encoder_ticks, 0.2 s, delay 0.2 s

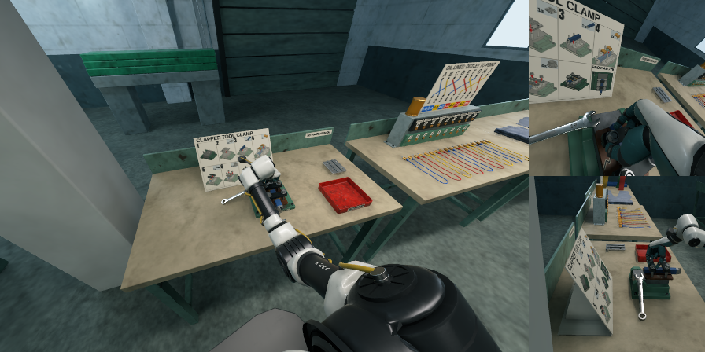R joints 31 10 78 -16 -81 57, 586 -381 993, 15 9 -99, 52 -85 0, 16, tips 16 26 124, 16 68 126, 7 44 74, -10 40 66, -21 39 59. Torso joints 456. Base. Camera 64 -50 1568, 65 -41 -65, -53 -85 0
2404,2167,2935,1863,1132,2696,16,16,26,124,16,68,126,7,44,74,-10,40,66,-21,39,59,456,0,0,2048

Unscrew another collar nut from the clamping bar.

2505,2092,2735,1641,1002,3158,15,15,26,124,16,68,126,7,44,74,-10,40,66,-21,39,59,456,0,0,2048
